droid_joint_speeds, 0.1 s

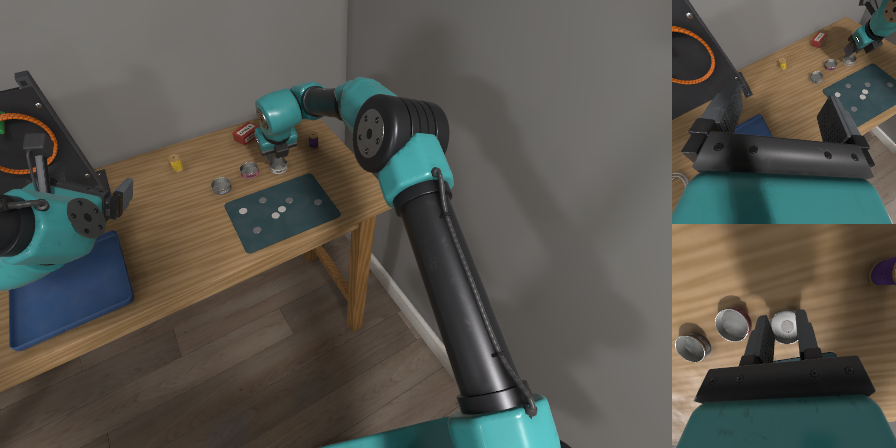R joints -8 68 53 153 -38 9, 853 -19 54, 42 9 -90, 22 -98 1, 29. L joints -3 12 137 2 -39 140, 558 284 273, 94 -14 -31, -24 -92 -30, 94. Camera 45 -16 697, 63 -13 -77, -21 -98 0

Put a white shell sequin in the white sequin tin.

[-0.08, -0.43, 0.46, -0.05, -0.01, 0.12, 0.31, 0.00, 0.00, 0.00, 0.00, 0.00, 0.00, 0.00]
